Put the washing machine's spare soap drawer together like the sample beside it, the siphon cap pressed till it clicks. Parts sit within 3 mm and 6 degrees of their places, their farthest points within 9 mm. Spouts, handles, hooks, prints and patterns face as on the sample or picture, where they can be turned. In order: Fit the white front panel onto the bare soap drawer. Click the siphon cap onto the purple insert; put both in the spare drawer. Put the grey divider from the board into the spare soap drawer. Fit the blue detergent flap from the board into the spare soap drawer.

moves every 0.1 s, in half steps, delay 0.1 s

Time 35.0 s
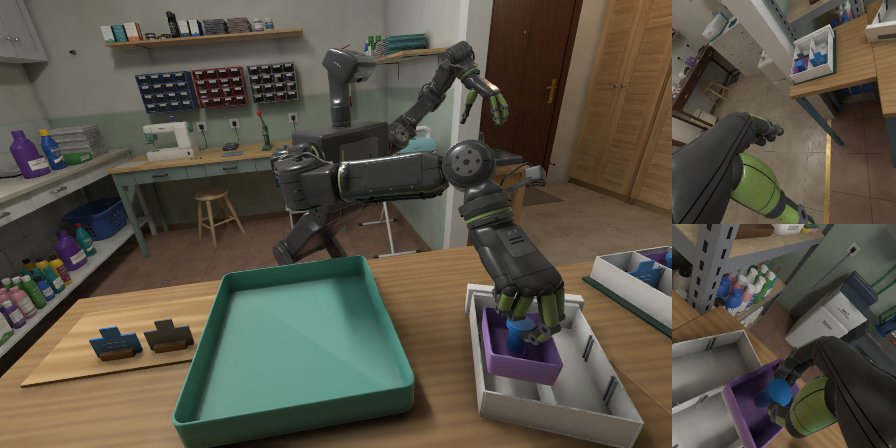C524 R557580334503600499529498404025t515527624i523568625m506567625r490543556l478542551e480543394 L611537508500600500436500577096t515512623i521394624m504394625r487393622l472396602e595524595

R502518501499500497500
R502520501t502532487
R497518501498502499500
R497512501
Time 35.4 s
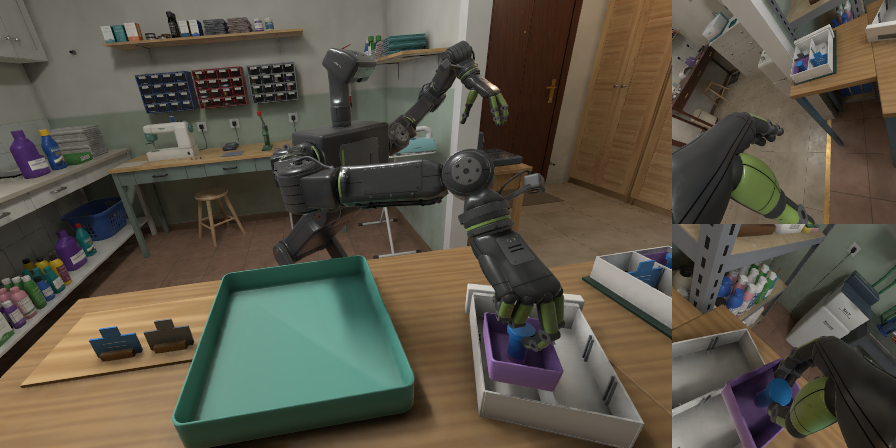C524 R557583334504600499529498404025t515527624i523568625m506567625r490543556l478542551e480545393 L611537508500600500436500577096t515512623i521394624m504394625r487393622l472396602e595524595

hold
hold
hold
R497498501
R499500502503502499500
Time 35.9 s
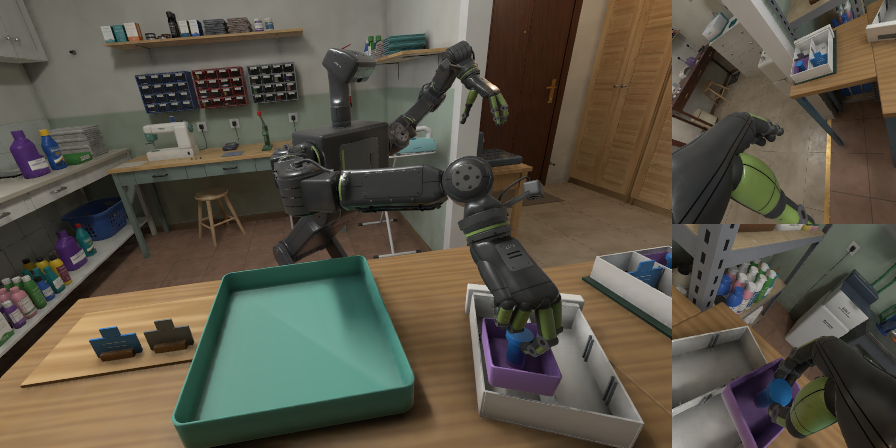C524 R557585334504600498528497404025t514527624i523568625m506568625r490543556l478542551e480546393 L611537508501600500436500577096t515512623i521394624m504394625r487393622l472396602e595524595

R499504502
R499506502503504499500
R499506502503504499500
R499506502
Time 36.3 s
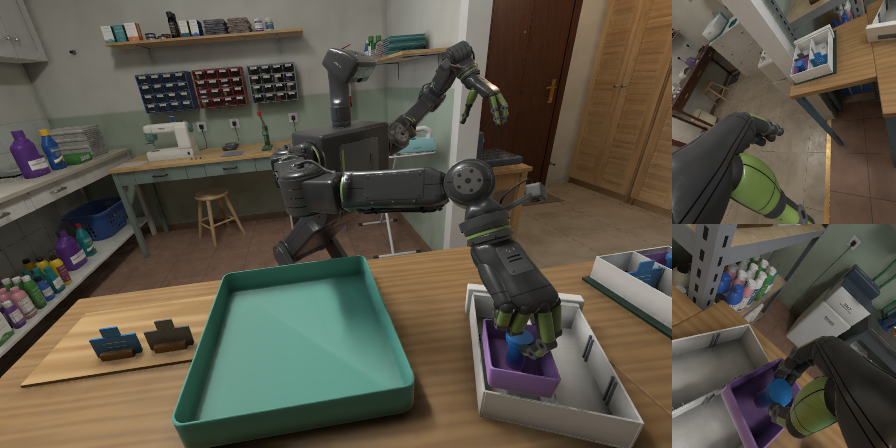C524 R558587334504600500526499404025t514527624i523568625m506568625r490543556l478542551e480546393 L611537508500600500436500577096t515512623i521394624m504394625r487393622l472396602e595524595

R497508501
R497508501
R497508501t504532487i498484495
R497508501
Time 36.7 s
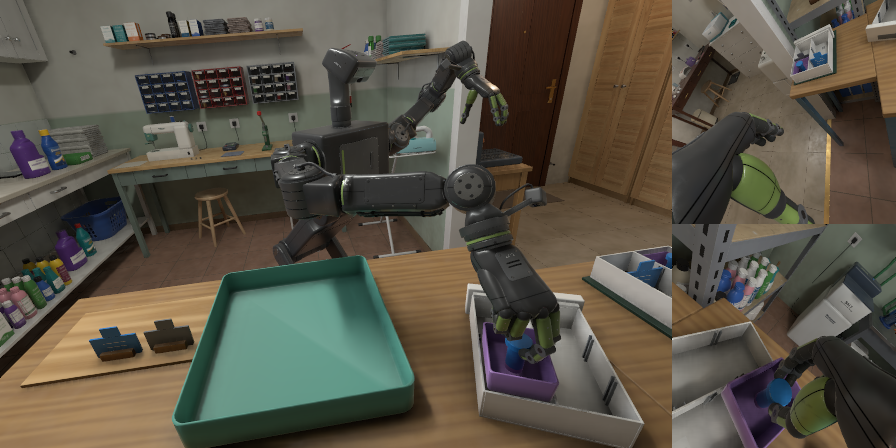C524 R558589334504600500526499403025t514527624i523568625m506568625r490543556l478542551e480547393 L611537508500600500436500577096t515512623i521394624m504394625r487393622l472396602e595524595

R496508500
R498508499
R498508499
R497508501
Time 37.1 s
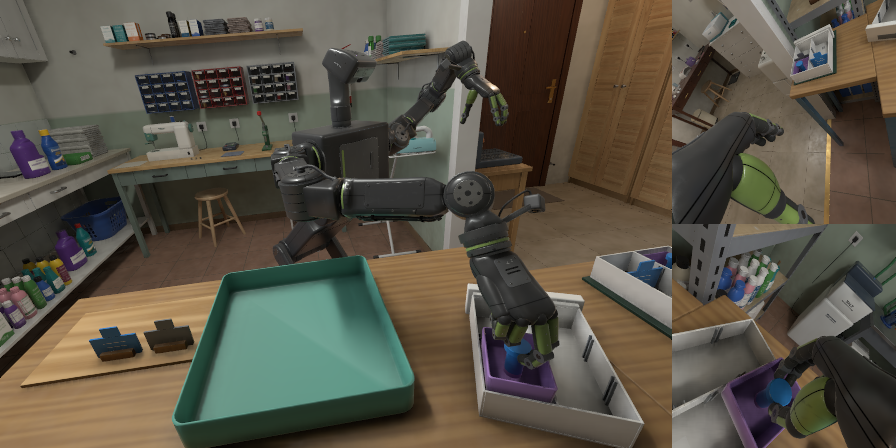C524 R558591334504600500526499403025t514527624i524568625m506568625r490543556l478542551e480549393 L611537508500600500436500577096t515512623i521394624m504394625r487393622l472396602e595524595

R497508501
R497508501
R497508501
R497508501
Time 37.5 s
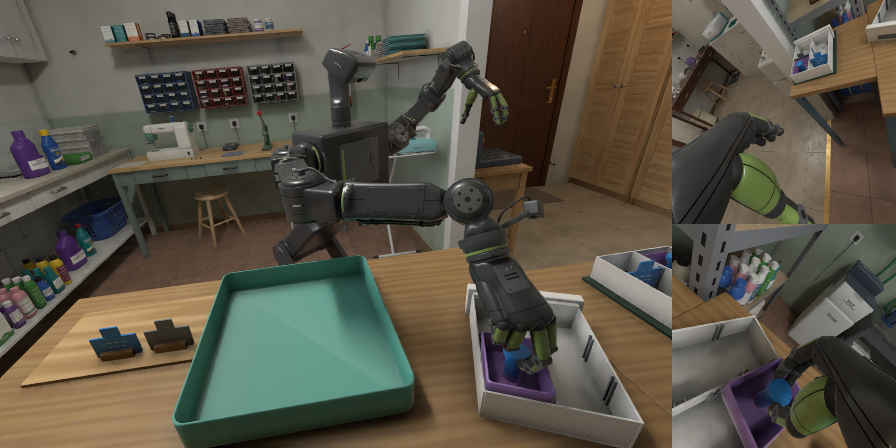C524 R558594334504600500526499403025t514527624i524568625m506568625r490543556l478542551e480550393 L611537508500600500436500577096t515512623i521394624m504394625r487393622l472396602e595524595

R498506499
R498506499
R499508502
R497508501
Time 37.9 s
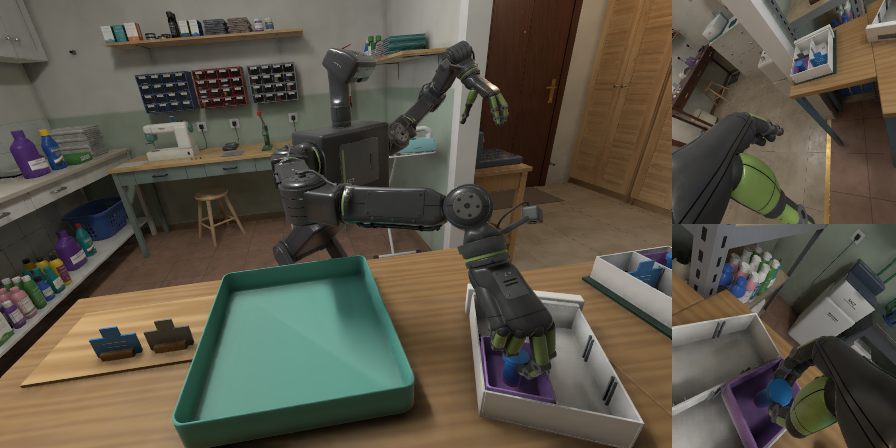C524 R558596334504600500526499403025t514527624i524568625m506568625r490543556l478542551e480551393 L611537508500600500436500577096t515512623i521394624m504394625r487393622l472396602e595524595

R497508501t505532487
R497508501
R497508501
R498508499
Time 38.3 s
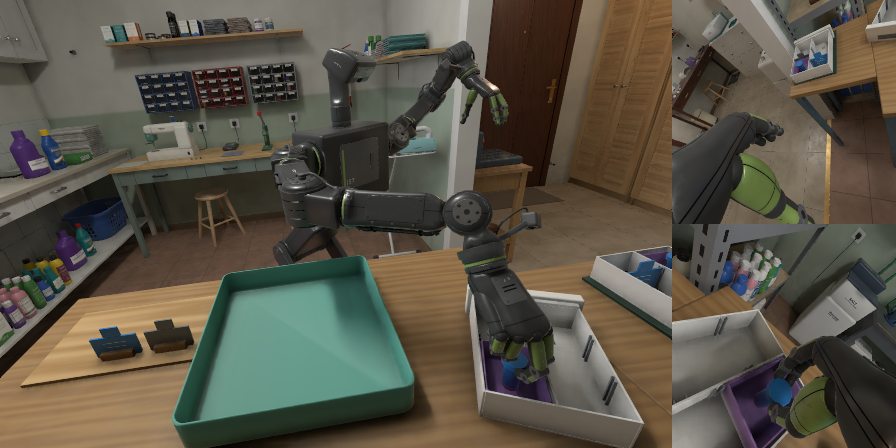C524 R558598334504600500526499403025t514527624i524568625m506567625r490543556l478542551e480552393 L611537508500600500436500577096t515512623i521394624m504394625r487393622l472396602e595524595

R498508499
R499508502
R499506502
hold
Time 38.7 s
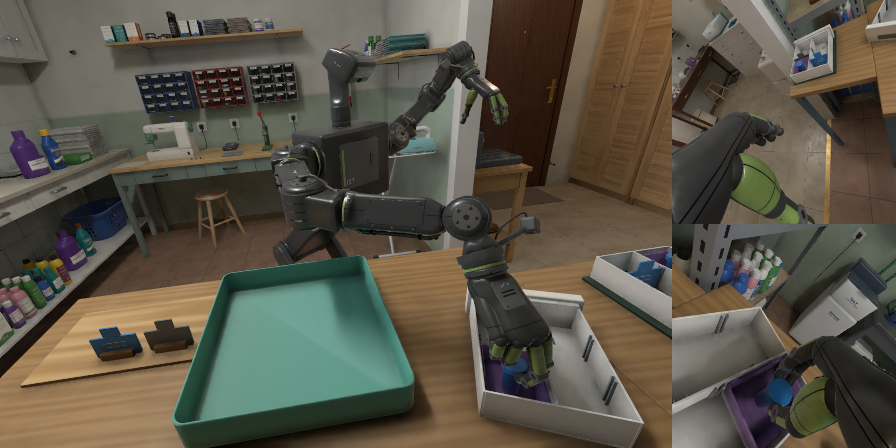C524 R558600334504600500526499403025t514527624i524568625m506567625r490543556l478542551e480553393 L610537508500600500436500577096t515512623i521394624m504394625r487393622l472396602e595524595

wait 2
R497502501t502517495i499492498m500491497
Rt500501500i500500501m500499500
R497500501t500498500i500502500m500502500
R497498501t500496500i500504500m500504500
Rt500490500i500509500m500509500r500499502l500499501
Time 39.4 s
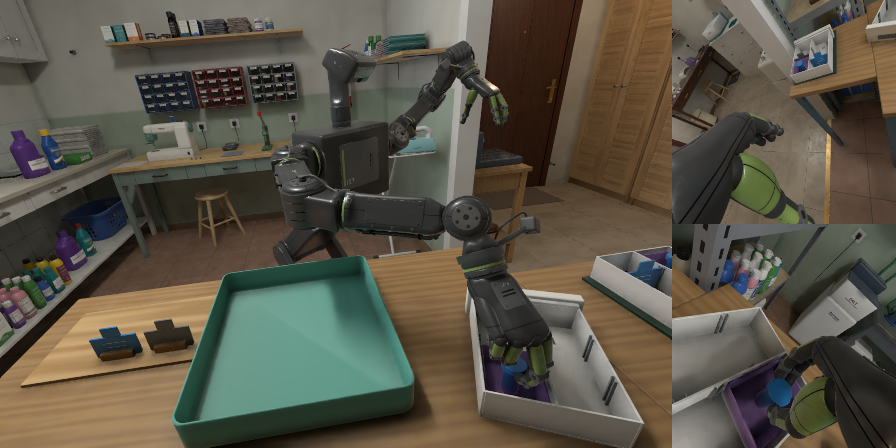C524 R558600334504600500526499403030t514525624i524570626m506569625r490543556l478542551e480553393 L611537508500600500436500577096t515512623i521394624m504394625r487393622l472396602e595524595

Ri500509500m500509500r500497503l501497503
Rt501495500i500504500m500504500r500498506l500499504
R497494501r500499504l500499503
R497478501i500498500l501499506
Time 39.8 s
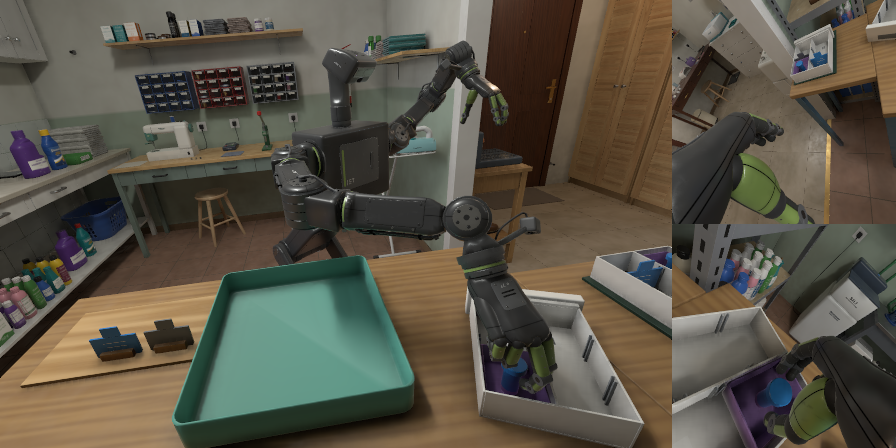C524 R558600334504600500526499403046t515517624i524578626m506577625r490540560l478540554e480553393 L611537508500600500436500577096t515512623i521394624m504394625r487393622l472396602e595524595

R493460501r500500502
R466446508r500500502
R436442514500502500500r500500502
R413450518r500500502
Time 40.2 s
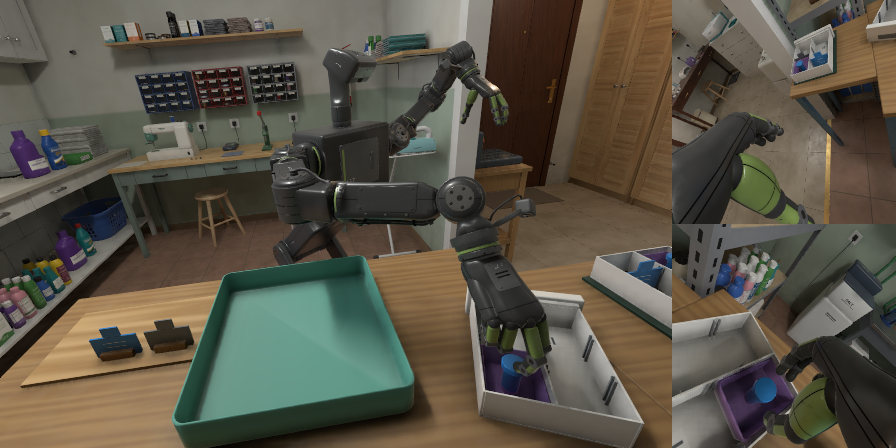C524 R553591335504600500526499403045t515517624i524576626m506577625r490540563l479539559e476549392 L611537508500600500436500577096t515512623i521394624m504394625r487393622l472396602e595524595

R401464520500502500500r500500502
R396476522502502501500r500500502
R393480523502504501500
R393484523
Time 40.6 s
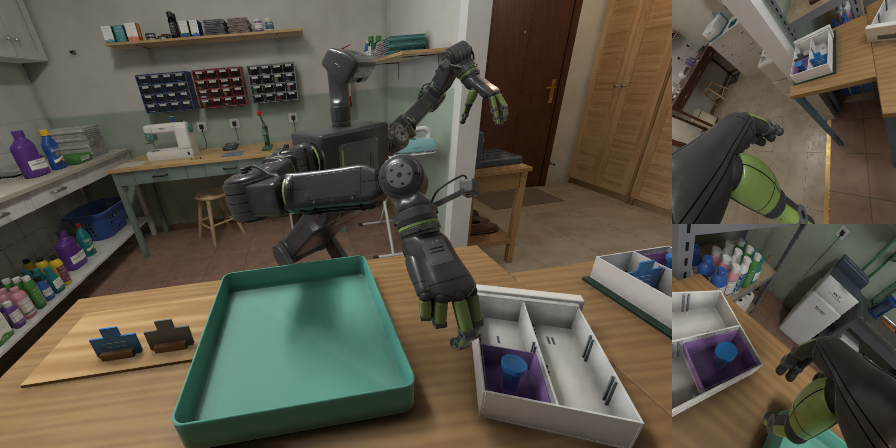C524 R531584340504600500524499403045t515517624i524576626m506577625r490540566l479539559e455546391 L610537508500600500436500577096t515512623i521394624m504394625r487393622l472396602e595524595

R393486523501502503500
R395488524501502503500
R395490524501504503500
R393492523
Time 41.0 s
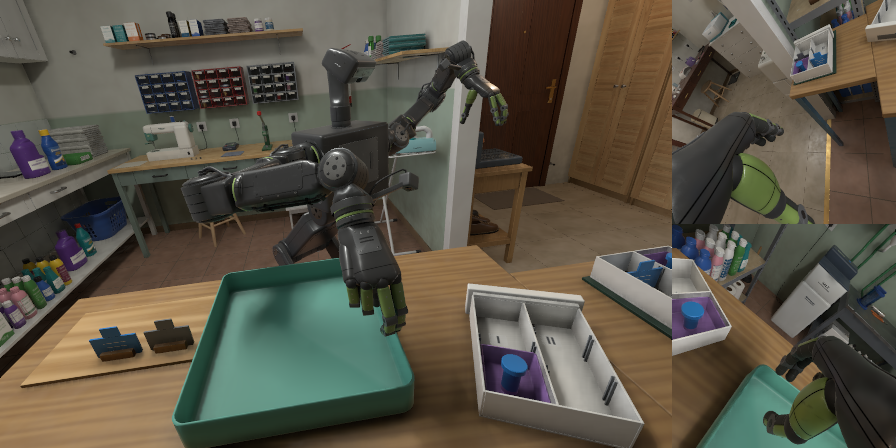C524 R508581345503600500522499402045t515517624i524576626m506577625r490540566l479539559e433547396 L610537508500600500436500577096t515512623i521394624m504394625r487393622l472396602e595524595

R393494523502502501500
R396496522502502501500
R396496522501504503500
R396498522
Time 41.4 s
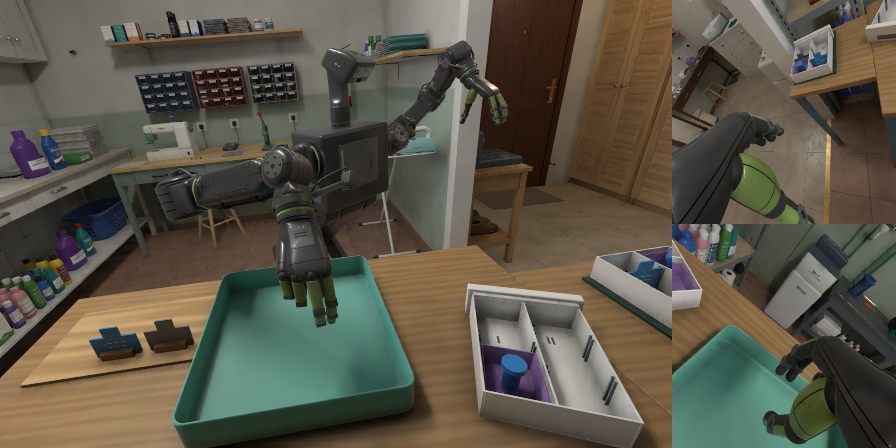C524 R484580350503600500519500402045t515517624i524576626m506577625r490540566l479539559e414549407 L610537508501600500436500577096t515512623i521394624m504394625r487393622l472396602e595524595

R395500524
R396502522501502503500
R398502523501504503500
R398502523e452520575
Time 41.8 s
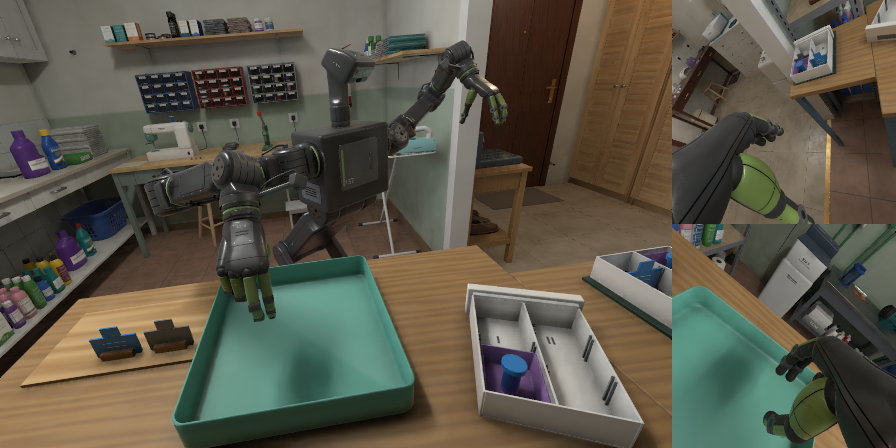C524 R461581355502600500517500402045t515517624i524576626m506577625r490540566l479539559e398552422 L610537509501600500436500577096t515512623i521394624m504394625r487393622l472396602e595524595

R396504522500504500500e458524576
R398506523500504500500e466520572
R398510521501502503500e471516570
R398514521501502503500e475516570
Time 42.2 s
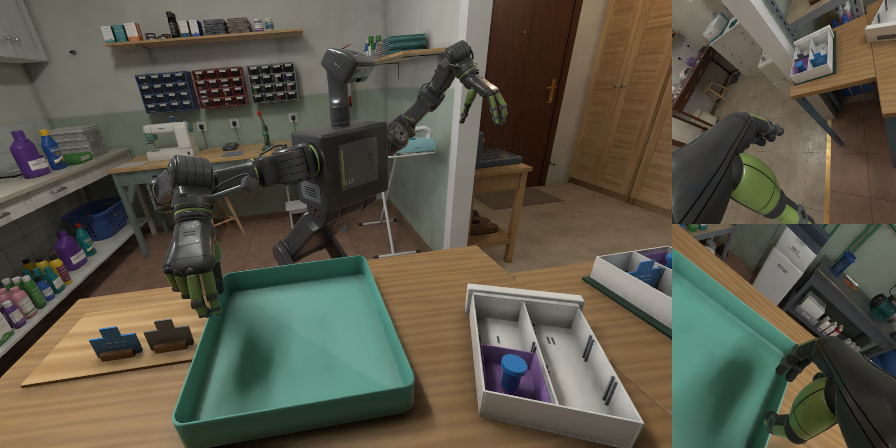C524 R437582360502600500515500401045t515517624i524576626m506577625r490540566l479539559e388556439 L610537509501600500436500577096t515512623i521394624m504394625r487393622l472396602e595524595

R398514521499504502500e481516568
R403518520e486514561
R413526518502502501500e490518556
R438530513502502501500
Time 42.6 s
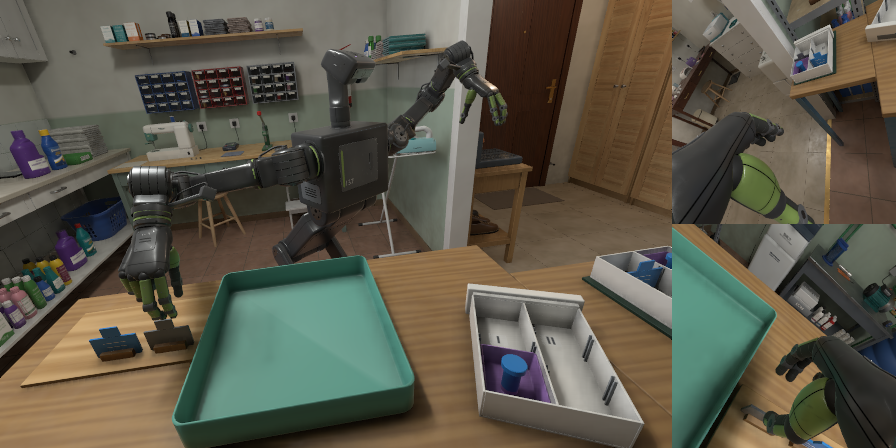C524 R415586365501600500513500401045t515517624i524576626m506577625r490540566l479539559e384560454 L610537509501600500436500576096t515512623i521394624m504394625r487393622l472396602e595524595

R467528506499502502500
R486516503
hold
R503498499
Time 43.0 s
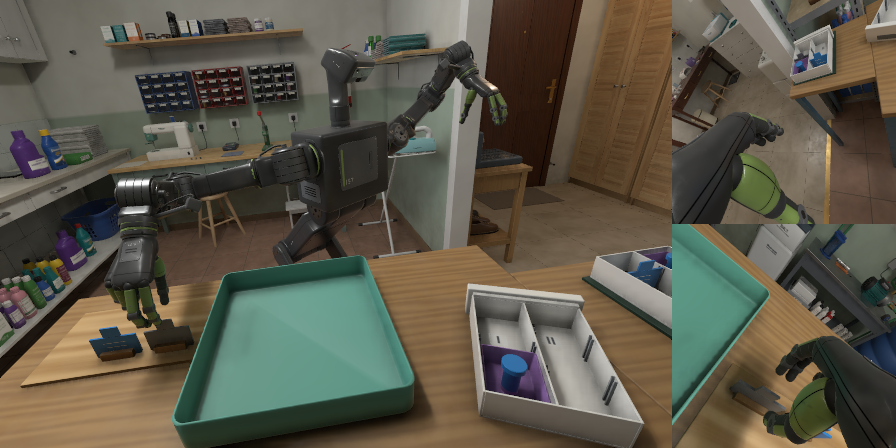C524 R408591366500600500512500401045t515517624i524576626m506577625r490540566l479539559e383562460 L610537509501600500436500577096t515512623i521394624m504394625r487393622l472396602e595524595

hold
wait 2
R504500500
R505500498
hold
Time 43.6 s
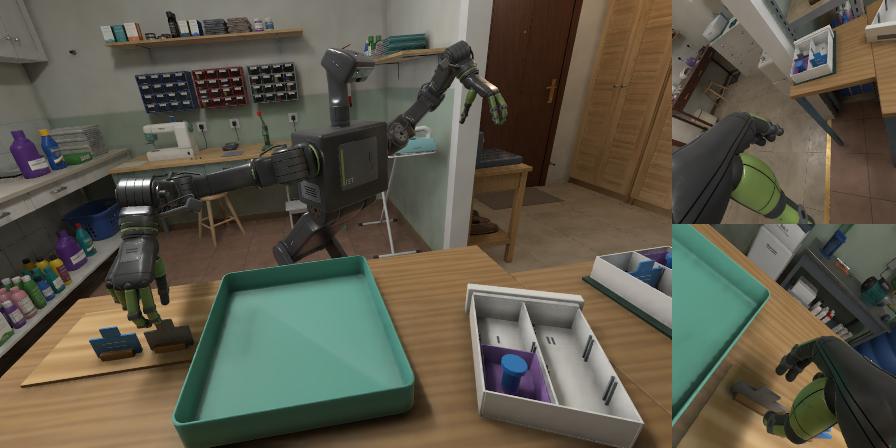C524 R408591366500600500512500401045t515517624i524576626m506577625r490540566l479539559e383562460 L610537509501600500436500577096t515512623i521394624m504394625r487393622l472396602e595524595

hold
R503498499
hold
R503504499t500510500i500488500m500489500
R503516497t500512500i500487500m500488500
R504526495t500511500i499493500m500489500
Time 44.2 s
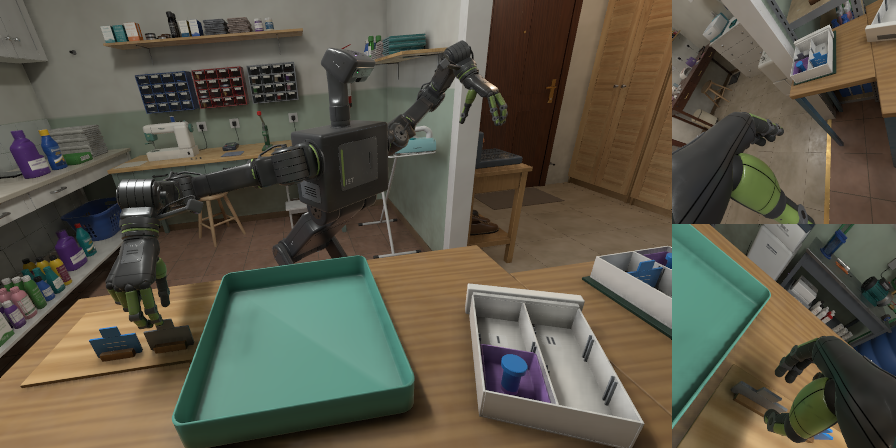C524 R408592366500600500512500401034t515521624i524570626m507571626r490540566l479539559e383562460 L610537509501600500436500577096t515512623i521394624m504394625r487393622l472396602e595524595

R503530497t500503500i499496499
R503524499t500502500
R503512499i500497499m500498499
R503502499t500508498i500495499m500495498r500500498l500501499
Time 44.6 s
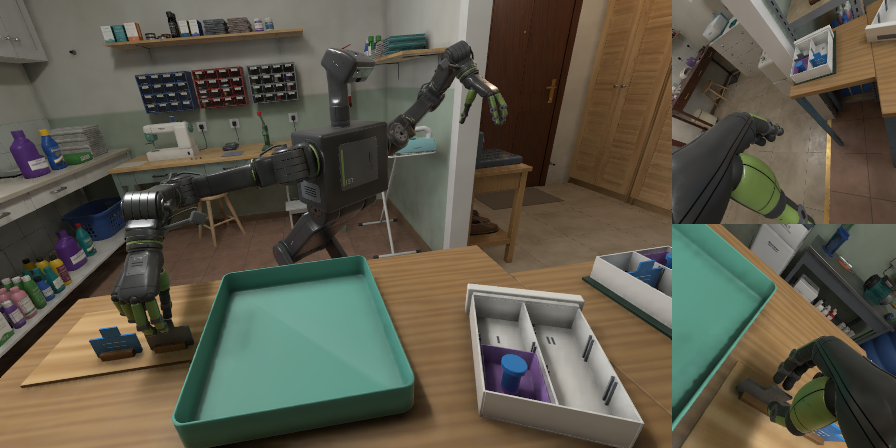C524 R409598366500600500512500401020t515528624i523563625m506563625r490540566l479539559e383562461 L610537509501600500436500577096t515512623i521394624m504394625r487393622l472396602e595524595

Rt500502499i501500500m500499499r500499500l500501500
Rt500507498i500498499m500497499r500500499l500500499
Rt500500501i500498501m500497501r500500501l500500501
Ri500498501m500497501
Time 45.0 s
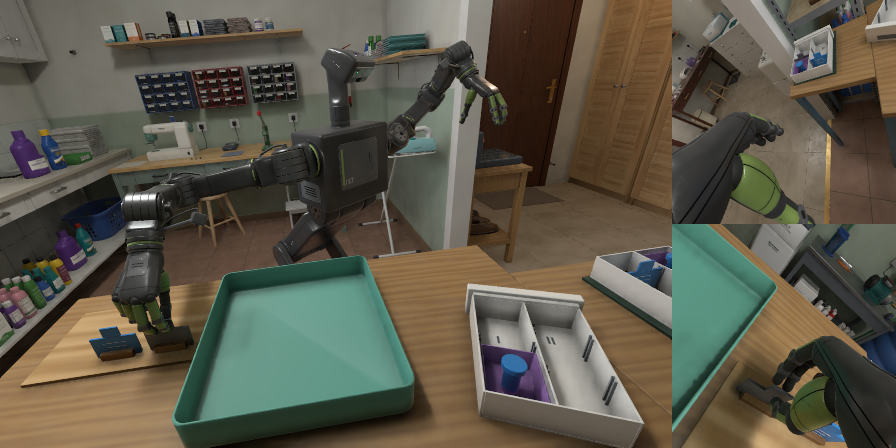C524 R409598366500600500512500401011t515534623i524561624m507560624r490540565l479539559e383562461 L610537509501600500436500577096t515512623i521394624m504394625r487393622l472396602e595524595

Rt500500502i500498501m500497501
Rt500503501i500495500m500496501
Rt500504500i500495500m500495500
Rt500506500i500494500m500495500
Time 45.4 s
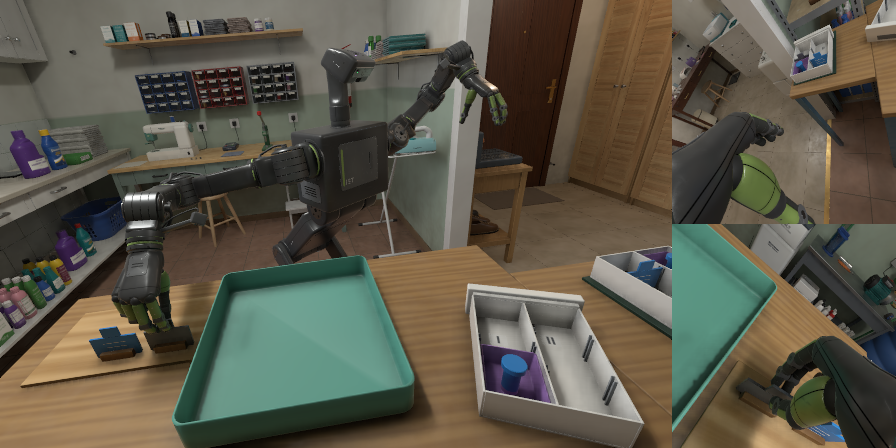C524 R409598366500600500512500401006t515535625i524557626m507555626r490540566l479539560e383562461 L610537509501600500436500577096t515512623i521394624m504394625r487393622l472396602e595524595

Rt500505500i500494500m500496500
Rt500503499i499498499m500498499
Rt501509496i499496498m499495497r500500498l500500498
Rt502516493i498494496m499493495r500500497
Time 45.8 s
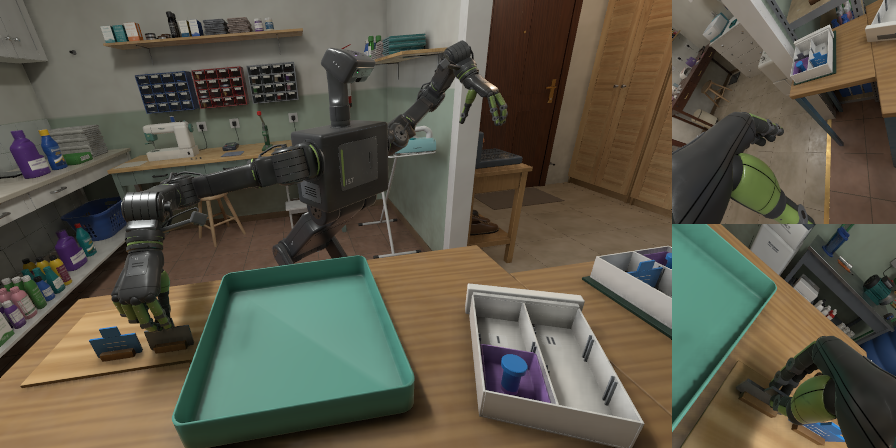C524 R409598366500600500512500401001t515537625i524553626m507553626r490540566l479539560e383562461 L610537509501600500436500577096t515512623i521394624m504394625r487393622l472396602e595524595

R503490499t502517493m499492496l501500497e501506498
R502474501i498493497m499492496r500500497e501500492
R509452499r500500497l501501498e502494486
R525430497500502500500l501500498e503484473
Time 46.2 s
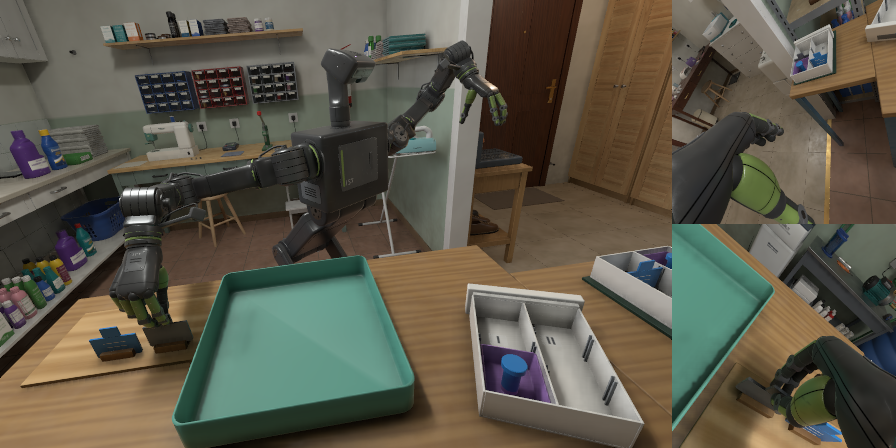C524 R409594366500600500512500401000t515539624i523553625m506553625r490540562l479540556e383563460 L610537509501600500436500576096t515512623i521394624m504394625r487393622l472396602e595524595

R549422492500504500500t501515495i498492497r500500497l500500498e505480461
R573432491502506501500e509480447
R590446487500508500500r500501497l500500498e514478439
R598462488500508500500e519482432
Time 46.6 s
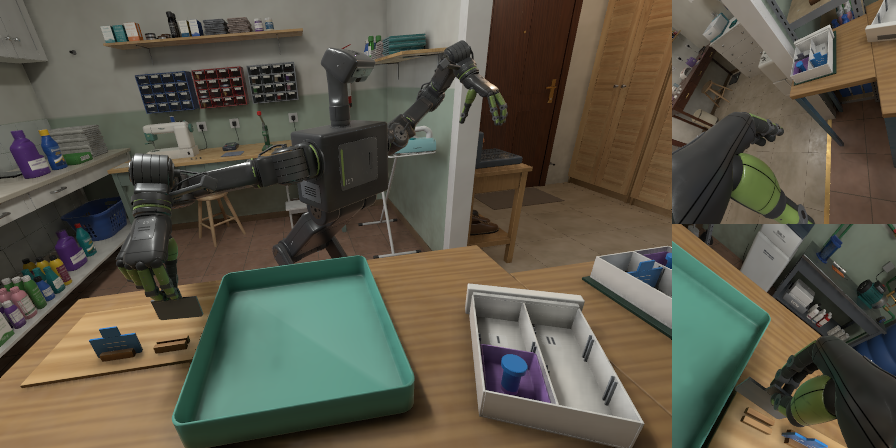C524 R421579364500600500508500400000t515539624i523553625m506552625r490540559l479540554e384559452 L610537509501600500436500577096t515512623i521394624m504394625r487393622l472396602e595524595

R603466486500508500500l500501498
R602476488502508501500
R605480487500508500500r499501499
R606486485500508500500
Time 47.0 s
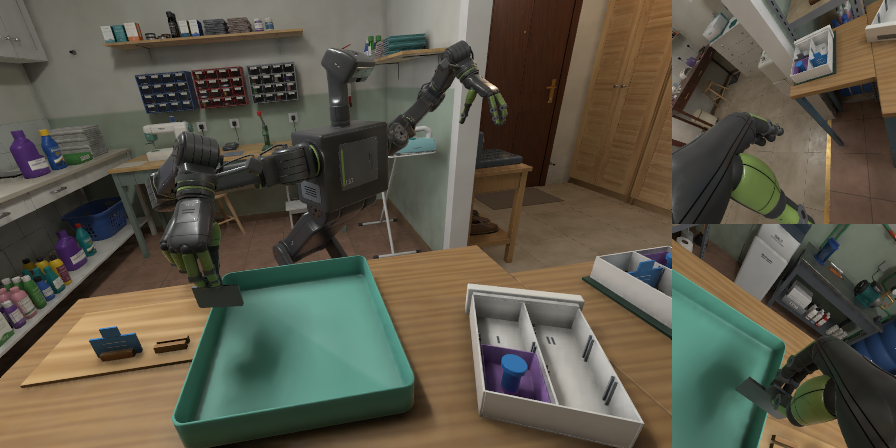C524 R443573361500600500502500400000t515539624i523553625m506552625r490541557l478541552e390554436 L610537509501600500436500577096t515512623i521394624m504394625r487393622l472396602e595524595

R606488485500508500500r500501499l500501499
R607490486501508498500
R605494487501508498500
R605494487500508500500r499501499
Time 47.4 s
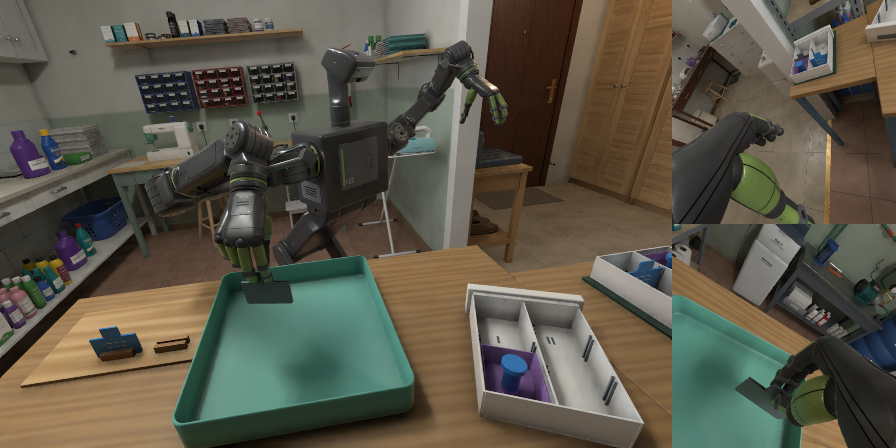C524 R466571359500600501496501400000t515539624i523553625m506552625r490542556l478542551e402550418 L610537509501600500436500577096t515512623i521394624m504394625r487393622l472396602e595524595

R605496487500508500500
R605498487500508500500
R604500489500508500500e591486447
R604502489500508500500e594482455
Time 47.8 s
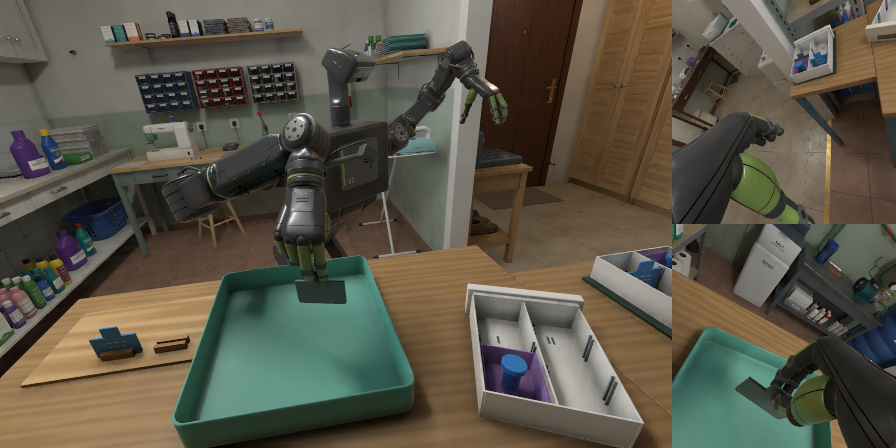C524 R490570356500600501489501401000t515539624i523553625m506552625r489543556l478542551e420548402 L610537508501600500436500577096t515512623i521394624m504394625r487393622l472396602e595524595

R605504487500508500500
R605506487498508499500
R602508488498508499500
R602508488500508500500
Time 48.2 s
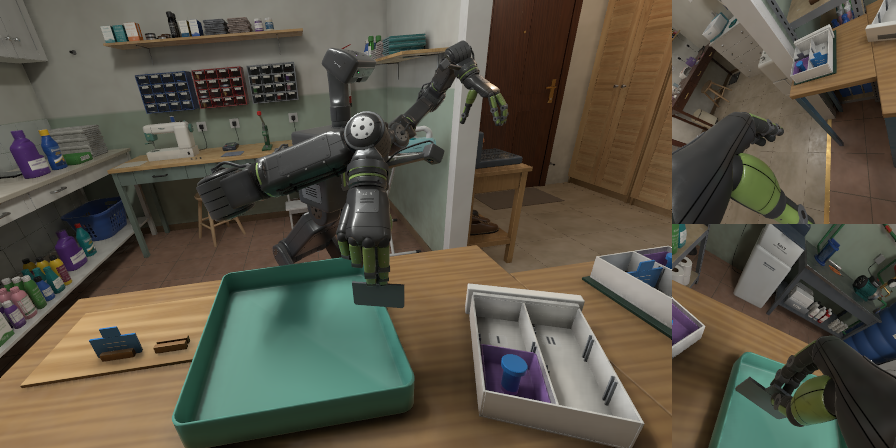C524 R513571353500600500483500401000t515539624i523553625m506552625r489543556l478542551e442545393 L610537508501600500436500577096t515512623i521394624m504394625r487393622l472396602e595524595

R602510488500508500500
R602512490498508499500
R602516490498508499500
R600518487500508500500
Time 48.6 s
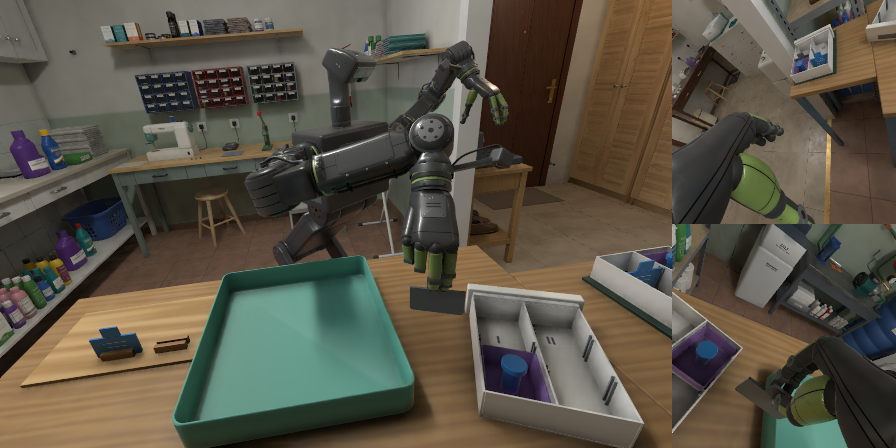C524 R536574350500600500477500403000t515539624i523553625m506552625r489543556l478542551e466544391 L610537508501600500436500577096t515512623i521394624m504394625r487393622l472396602e595524595

R598522488501508498500
R591528490499508497500
R575532492498506499500t500515495m500491496
R548532494
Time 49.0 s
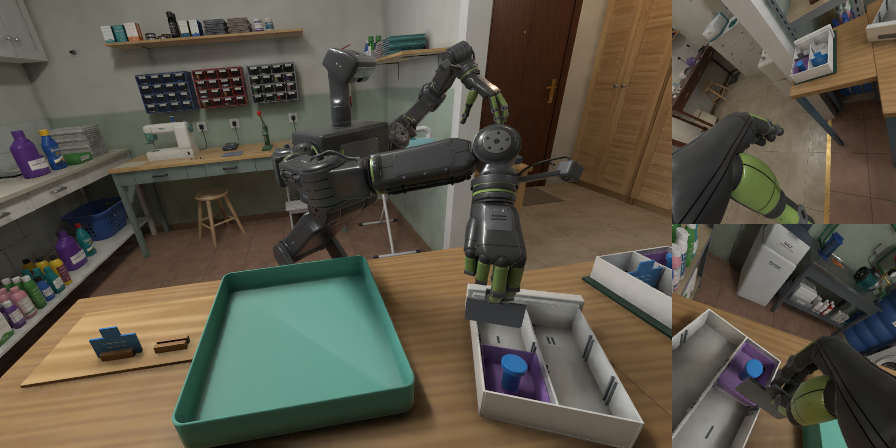C524 R558580348500600501471501404000t515539624i523553625m506552625r489543556l478542551e491544397 L611537508501600500436500576096t515512623i521394624m504394625r487393622l472396602e595524595

R521524496498502499500
R503510497
hold
hold
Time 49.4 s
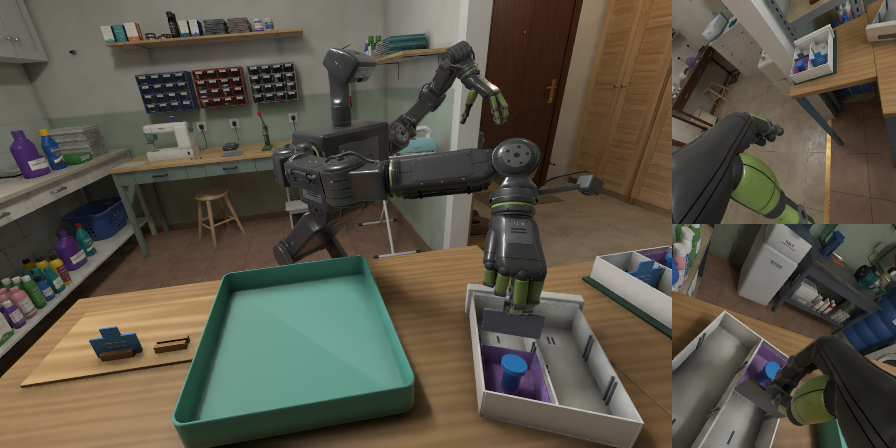C524 R563585347500600500469500405000t515539624i523553625m507552626r489543556l478542551e500546401 L611537508501600500436500577096t515512623i521394624m504394625r487393622l472396602e595524595

hold
hold
hold
R493498501
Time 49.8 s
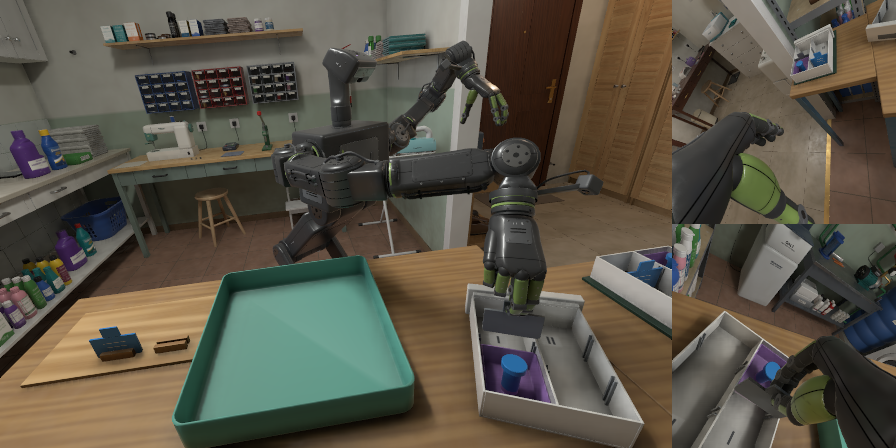C524 R563585347500600500469500405000t515539624i523553625m507552626r489543556l478542551e499546401 L611537509500600500436500577096t515512623i521394624m504394625r487393622l472396602e595524595

hold
hold
hold
hold
R497498501497498501500
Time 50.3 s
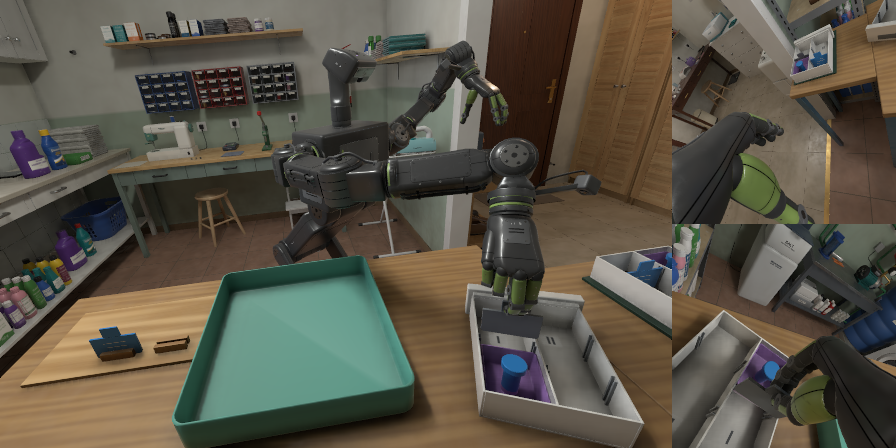C524 R562585347500600500469500405000t515539624i523553625m507552626r489543556l478542551e499546400 L611537508500600500436500577096t515512623i521394624m504394625r487393622l472396602e595524595

R496502500495494502500
R496504500494492504500
R496504500494492504500
R497504501
